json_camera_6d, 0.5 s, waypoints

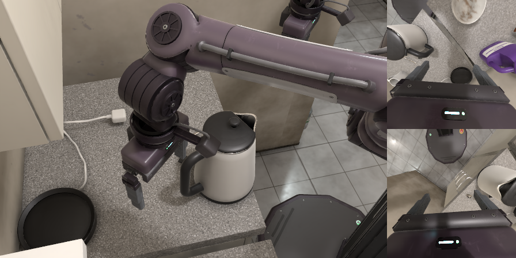R 237 -173 907, 1 63 78, -53 66 -53, 110. L -57 80 655, -2 63 78, -55 64 -53, 110. Camera 865, 0 -63 -78
{"right": {"position": [0.237, -0.173, 0.907], "rotation": [0.846, 0.413, -0.337, -0.533, 0.661, -0.528], "gripper": 0.110}, "left": {"position": [-0.057, 0.080, 0.655], "rotation": [0.834, 0.438, -0.336, -0.552, 0.645, -0.529], "gripper": 0.110}}

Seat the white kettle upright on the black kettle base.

{"right": {"position": [0.237, -0.173, 0.907], "rotation": [0.846, 0.413, -0.336, -0.533, 0.661, -0.529], "gripper": 0.110}, "left": {"position": [-0.054, 0.082, 0.669], "rotation": [0.481, 0.828, -0.287, -0.808, 0.292, -0.512], "gripper": 0.105}}
